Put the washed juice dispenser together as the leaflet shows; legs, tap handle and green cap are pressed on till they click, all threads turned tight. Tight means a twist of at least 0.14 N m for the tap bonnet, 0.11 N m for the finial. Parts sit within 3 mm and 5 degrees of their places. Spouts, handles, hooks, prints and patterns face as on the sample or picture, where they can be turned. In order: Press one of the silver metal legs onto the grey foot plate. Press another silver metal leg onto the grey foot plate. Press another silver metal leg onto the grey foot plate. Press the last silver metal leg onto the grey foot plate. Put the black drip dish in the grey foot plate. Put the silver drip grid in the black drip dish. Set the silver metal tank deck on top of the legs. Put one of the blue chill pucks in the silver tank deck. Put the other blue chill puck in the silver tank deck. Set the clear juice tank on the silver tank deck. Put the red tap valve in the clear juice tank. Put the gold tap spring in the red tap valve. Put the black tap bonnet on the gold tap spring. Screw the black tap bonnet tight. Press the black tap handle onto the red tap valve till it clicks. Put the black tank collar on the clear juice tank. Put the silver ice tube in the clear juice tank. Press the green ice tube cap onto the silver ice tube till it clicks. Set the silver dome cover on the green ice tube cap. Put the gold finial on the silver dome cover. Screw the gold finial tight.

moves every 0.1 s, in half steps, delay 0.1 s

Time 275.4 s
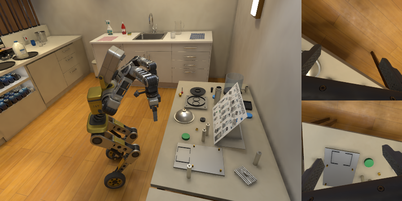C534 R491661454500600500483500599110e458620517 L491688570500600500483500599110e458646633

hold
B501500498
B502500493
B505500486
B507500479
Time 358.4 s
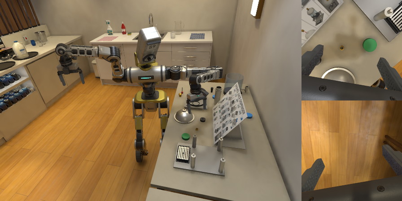C534 R371623495500600500600500507110e433589520 L565685492508597479406501466103e608647547

B438496566
B442496562
B448497556
L498500496 B456498547
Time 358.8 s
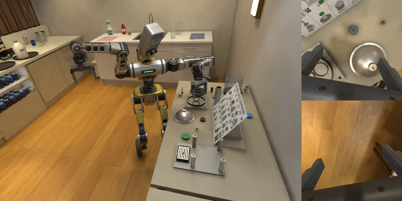C534 R388623503500600500596500527110e444589539 L579685538512597481415501448103e610646602

B466499536
B478499525
R499502499 B490499512
L498502496
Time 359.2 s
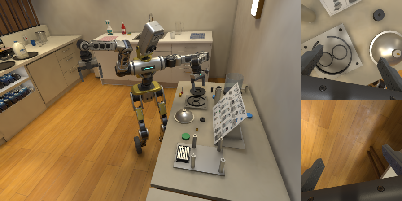C534 R396623507500600500593500536110e449589551 L582685561514597482420500440103e606647632

hold
R499500499
R499498501
hold
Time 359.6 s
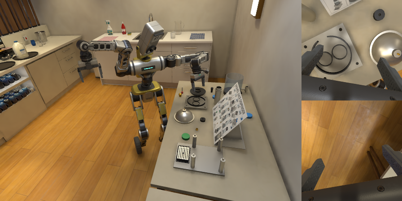C534 R395623507500600500593500536110e448589551 L582685560514597483420501440103e606647633

hold
L500508506500498500500
L500518511501492501500
L500536520504482504500
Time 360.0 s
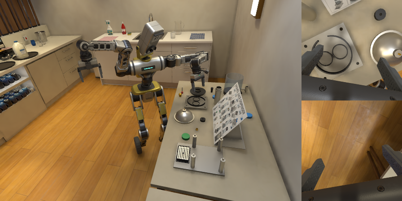C534 R395623507500600500593500536110e448589551 L582686561514598483421501439103e606647634

L499554527507470507500
L501568531509458511500
L499574533510450515500
L499572533510448515500
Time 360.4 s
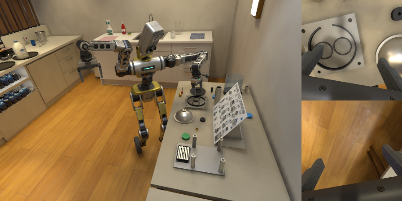C534 R395623507500600500593500536110e448589551 L582699567511599492440500420103e605647637

L498568528509452514500
L498560523506462511500
L499552516503472508500
L500536508500482506500
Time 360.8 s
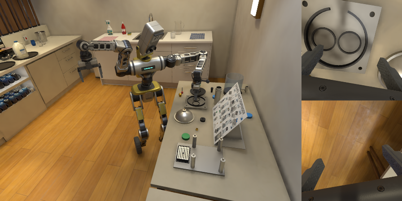C534 R395623507500600500593500536110e448589551 L582713573502600500469501405103e604647640

L500522506500492503500
L499510501
hold
hold
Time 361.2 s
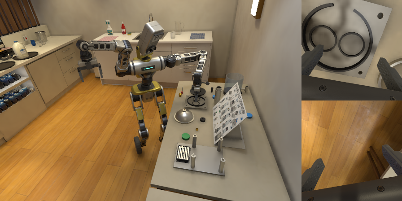C534 R395623507500600500593500536110e448589551 L581717574500600500475500403103e604647640

L500500500
hold
L500508500
L500516500
L501530499
L501544499
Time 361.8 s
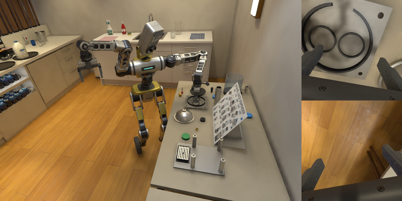C534 R395623507500600500593500536110e448589551 L581719574500600500474500403103e604647640

L499546499
L499542499
L501530499
L501518501
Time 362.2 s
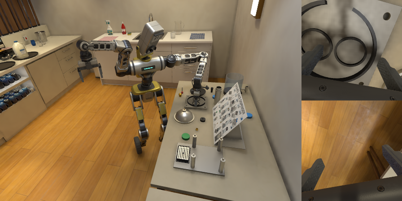C534 R395623507500600500593500536110e448589551 L581729573500600500474500403103e605650637

L500508500
hold
hold
L500500500500500500460
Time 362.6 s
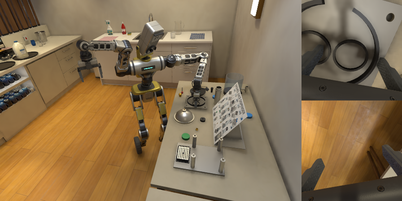C534 R395623507500600500593500536110e448589551 L582731573500600500474500403103e605650636

L500500500500500500460
L500500500500500500460
L500500500500500500490
L500500500500500500490
L500500500500500500490
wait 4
L500490500
L499478501
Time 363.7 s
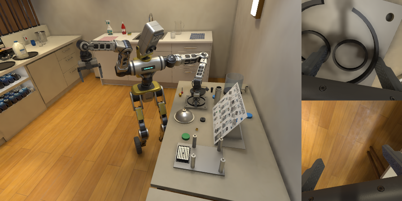C534 R395623507500600500593500536110e448589551 L582731573500600500474500403088e605650636

L496454502500504500500
L490436499501512499500
L476422496501526499500
L464422494500538500500
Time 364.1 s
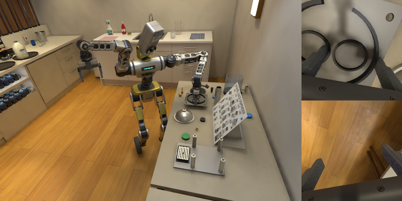C534 R395623507500600500593500536110e448589551 L581723573500600500470500404088e605648639

L467428494500544500500
L474436492500546500500
L481438491501546499500
L490438487501546499500
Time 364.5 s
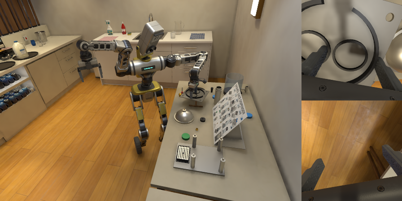C534 R395623507500600500593500536110e448589551 L574707572500600499442499419088e605648637

L498436484500544500500
L505434486500544500500
L514434486501542499500
L521438484501540499500
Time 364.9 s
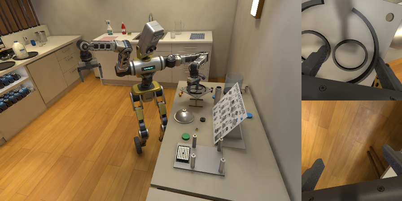C534 R395623507500600500593500536110e448589551 L573693569500600499417499444088e606648633

L527444484500532500500
L525452485500522500500e504492484
L521466490501514499500
L514480491500508497500
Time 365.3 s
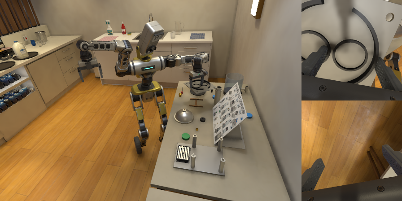C534 R395623507500600500593500536110e448589551 L578681566499600500406499466088e606647629

L507490496
hold
hold
B501500499
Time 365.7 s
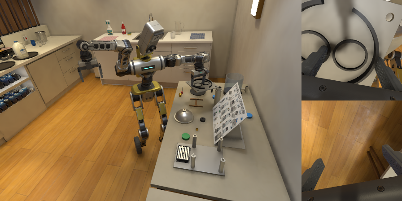C534 R395623507500600500593500536110e449588551 L580679564500600499405500470088e606647628

L500498500501500499500 B509500490
B524499473
R498502496 L500498494 B539498456
B549498445
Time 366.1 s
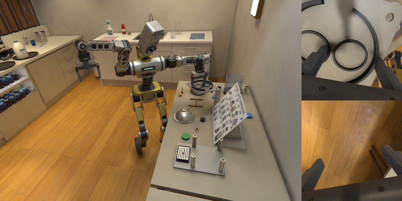C534 R391623506500600499595500531110e447588548 L579679553500600499403500475088e608647619

R496502499 B553498440
B551497442
L497496501 B544498451
R499502502 B530499465
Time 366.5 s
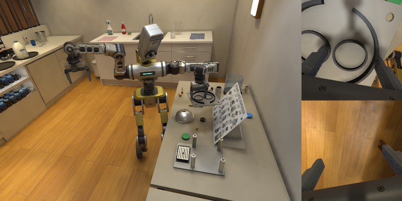C534 R376623499500600500599500514110e439588532 L569679513500600500400500492088e610647573

B514500484
R504496505 L504494509
R503496504
hold
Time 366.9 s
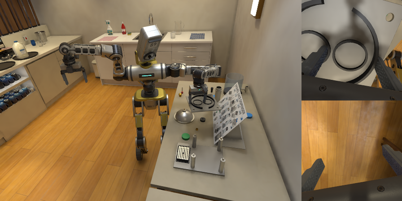C534 R373623498500600500600500510110e436588526 L566679503500600500400500497088e608647556

L499498497
hold
hold
L500496491501504498500
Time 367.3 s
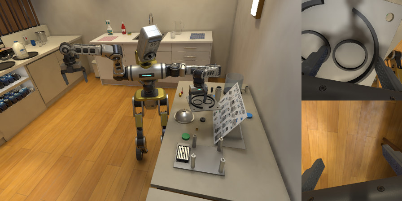C534 R373623498500600500600500510110e436588527 L566679504500600500400500497088e608647557

L501498478501508498500
L501500460498518499500
L501502446498528499500
L503504438501536498500
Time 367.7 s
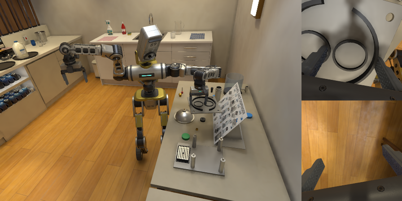C534 R373623498500600500600500510110e436588526 L566679497500600500400500507088e607648553

L502506436501542498500
L502506440498546499500
L502504445498546499500
L503504447499546497500
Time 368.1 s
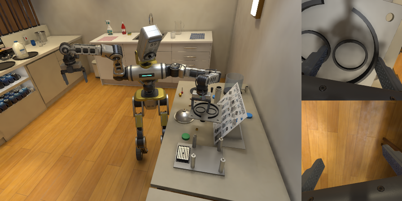C534 R373623498500600500600500510110e436588526 L567681483499600500408499539088e603651542

L502504449499546497500e485494469
L503502452498546499500e485484472
L503500452498546499500
L502502454498546499500
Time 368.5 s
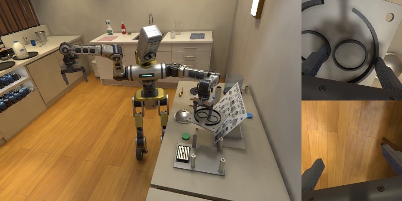C534 R373623498500600500600500510110e436589526 L568683472500600501428499569088e599650534

L502504454498546499500
L502504454496546498500
L501504451496546498500
L501506451498546499500
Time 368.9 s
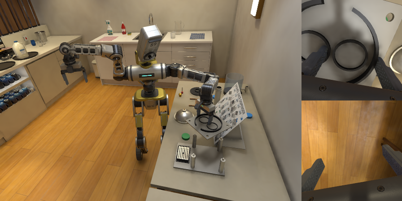C534 R373623498500600500600500510110e436589526 L568685462500600500456500590088e595650527

L502506449498546499500
L503508447498546499500
L501510446498544499500
L502512445498542499500
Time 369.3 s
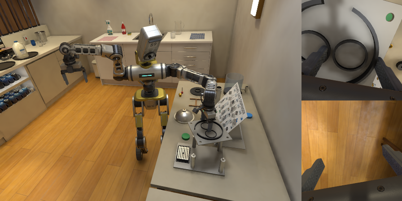C534 R373623498500600500600500510110e436589526 L569688451500600501490499600088e588650519

L502516445498540499500
L502522449496534498500
L501526460496526498500
L500522475497518501500
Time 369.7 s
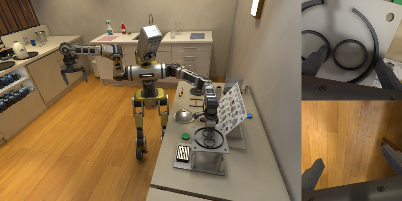C534 R373623498500600500600500510110e436589526 L569693439501600501518499598088e577649511

L499516488497510501500
hold
L500498500
hold
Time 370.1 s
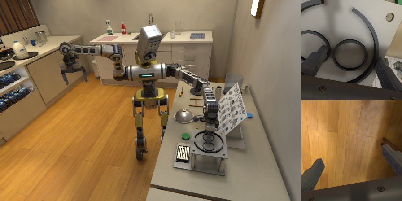C534 R373623498500600500600500510110e436589526 L569696437501600500525500597088e574650508

hold
L500496500499500502500
L500498500
L498506499
L498516499
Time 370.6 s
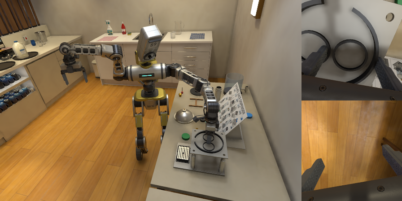C534 R373623498500600500600500510110e436589526 L569697437500600500525500597088e574650509

L500520500
L500520500
L500518500
L500518500
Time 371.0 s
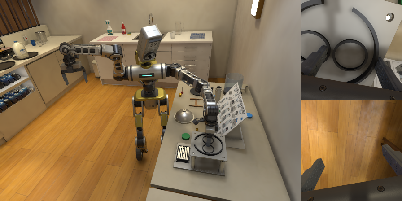C534 R373623498500600500600500510110e436589526 L569702437500600500525500597088e574652509

L499514502
L498510499
hold
L500498500
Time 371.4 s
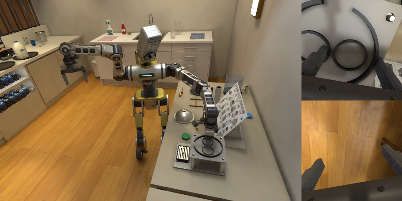C534 R373623498500600500600500510110e436589526 L569705437500600500525500597088e574654509

hold
hold
hold
L500500500500500500515
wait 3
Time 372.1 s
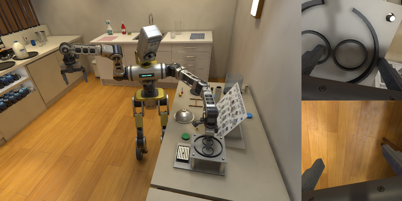C534 R373623498500600500600500510110e436589526 L569705437500600500525500597103e574654509

hold
L499492502
L499480502
L503462506499498502500
L509450518499494502500
L519458549501486503500
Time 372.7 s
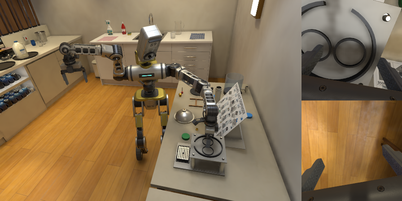C534 R373623498500600500600500510110e436589526 L569701437499600500524501597103e575652509

L529474579503478504500
L536490594502472505500
L537498597501468507473
L535502596501464507500
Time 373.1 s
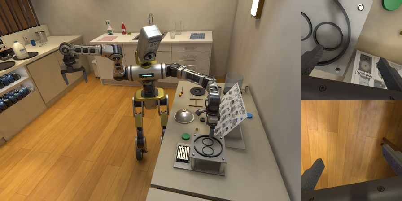C534 R373623498500600500600500510110e436589526 L575694452497600500510501600103e590652522

L535504596501464507500
L534506590501470507500
L531506582502476505500
L525504568501482503500
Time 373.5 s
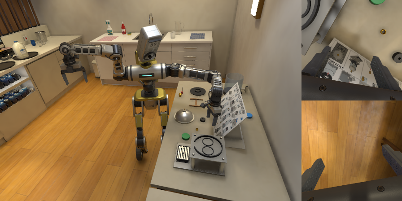C534 R373623498500600500600500510110e436589526 L583695473493600498484501599076e604652543

L519504553501488503500
L513504534501494503500
L508502520
L504500509502498501500
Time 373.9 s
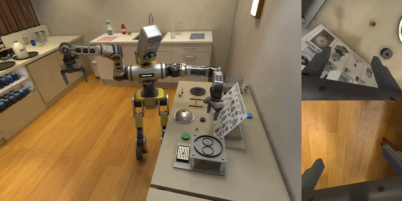C534 R373623498500600500600500510110e436589526 L587696485491600497475501597076e608650556

L501500503
hold
hold
B498500501
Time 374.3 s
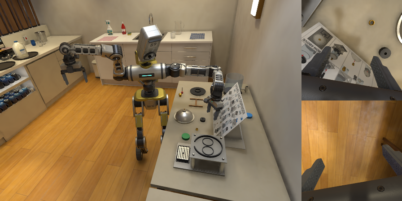C534 R373623498500600500600500510110e436589526 L587696486491600498474500596076e608649557

B491500510
B477499525
R503498504 L503498504 B462499541
L503496506 B451498552
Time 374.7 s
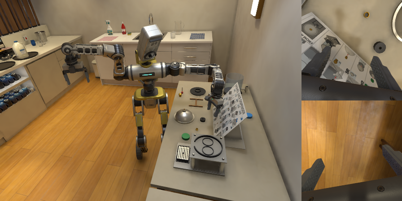C534 R377623499500600500599500515110e438589529 L592696498491600498469499595076e609649566

R503498502 B446497557
B447497555
B455498548
R498500499 B467499535
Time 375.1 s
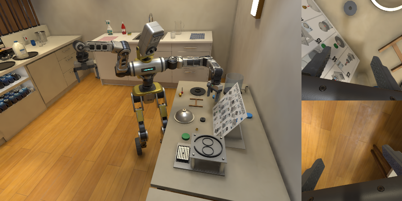C534 R391623507500600500595500531110e446589546 L603695542491600495453500589076e609649610

R498502496 B483500518
L498502496
R498502496
L500502497
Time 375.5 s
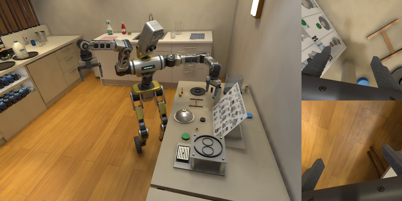C534 R395623509500600500593500536110e448589553 L605696554492600495449500586076e606649629

L500500500
R499500501
hold
hold
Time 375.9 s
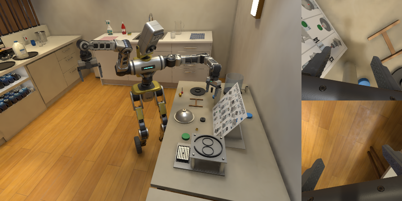C534 R395623509500600500593500536110e448589552 L605696553492600495449500586076e606649628

hold
L499500510500498500500
L496500521500494500500
L488500539500488500500
L479500557501480499500
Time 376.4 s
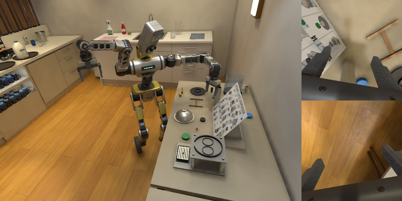C534 R395623509500600500593500536110e448589553 L605696556492600495448500585076e606649630

L477500577501466499500
L477502591501454499500
L487506595503446500500
L503510593504442498500
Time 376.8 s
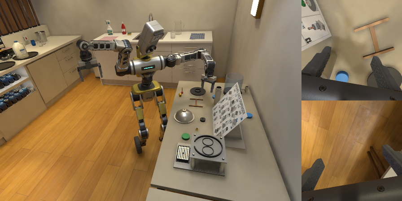C534 R395623509500600500593500536110e448589553 L600696572495600494428500570076e602642647

L522514584504440498500e458470573
L539518572504440498500e464478556
L556522558504440498500e474482536
L567526546506440500500e488490516
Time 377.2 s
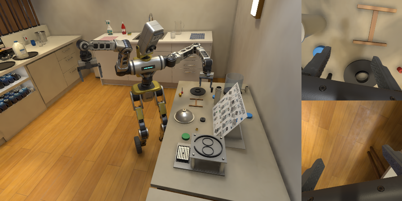C534 R394623509500600500593500536110e448589553 L604699590498600495405500531076e594635663

L575532534504442501500e500498500
L577538523503442500500e511506486
L574546512504446498500
L567552505503454500500
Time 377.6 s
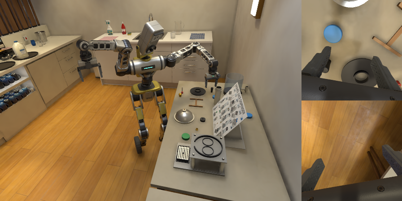C534 R394623509500600500593500536110e448589553 L620706598499600497401499486076e593634664

L550552500503466500500
L530546498503478500500
L514534497501488499500
L504522498500494500500
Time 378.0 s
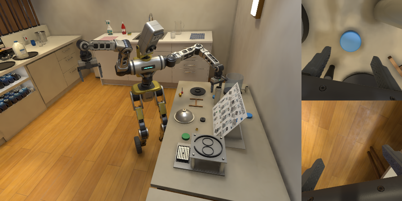C534 R395623509500600500593500536110e448589553 L631717599499600500409499459076e598637657

L500510500500498500500
hold
hold
hold
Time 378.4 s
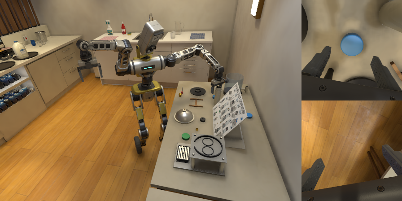C534 R395623509500600500593500536110e448589553 L632720598499600500410499457076e598638656

hold
L500508500
L501518499
L500532497
L500542497
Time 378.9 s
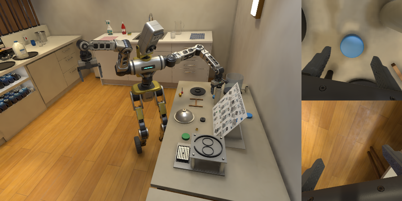C534 R395623509500600500593500536110e448589553 L632723598499600500410500457076e599638655

L501546499
L500542500
L500530500
L499518499
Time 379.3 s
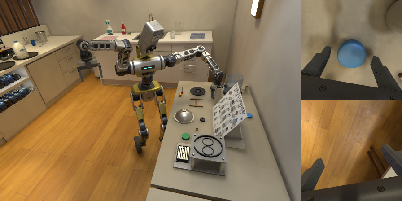C534 R395623509500600500593500536110e448589553 L632732598499600500410499457076e601640652

L500508500
hold
hold
L500500500499500499460
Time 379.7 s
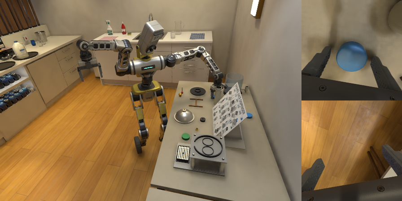C534 R395623509500600500593500536110e448589553 L632734598499600500410500457076e601641651

L500500500499500499460
L500500500500498500460
L500500500500498500490
L500500500500500500490
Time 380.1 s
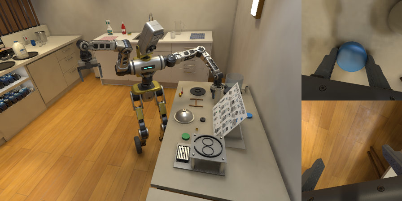C534 R395623509500600500593500536110e448589553 L632734598500600500410500456052e601641651

L500500500500502500490
hold
hold
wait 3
L500490500
